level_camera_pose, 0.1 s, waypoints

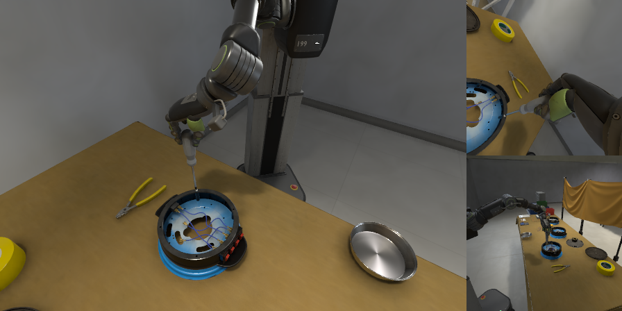R -99 316 416, 1 99 14, -94 -4 32, 18, tips 18 32 113, 25 65 113, 9 66 114, -12 41 61, -26 46 51. Camera 579, 1 66 75, 100 -2 0
R475579354501599514406496532018t500500500i500500500m500500500r500500500l500500500

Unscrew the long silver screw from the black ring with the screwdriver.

R475581354500599514405496532003t505539479i498481494m496481492r500501499
